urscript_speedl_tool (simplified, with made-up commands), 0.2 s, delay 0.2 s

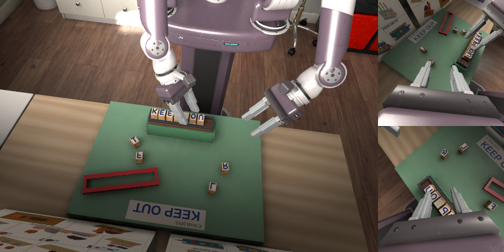R 30 622 496, 41 87 -27, -59 3 -81, 48. L 201 584 435, -69 69 -22, -31 -1 95, 48. Base. Camera 765, 4 81 59, 100 -5 0

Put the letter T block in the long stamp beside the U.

right: speedl(in_tool([-0.029, 0.057, -0.015, -0.33, -0.05, 0.65]), a=5)
right: rq_move(126)
left: speedl(in_tool([0.000, 0.000, 0.000, 0.00, 0.00, 0.00]), a=5)
left: rq_move(126)
set_base([0.000, 0.000, 0.00])
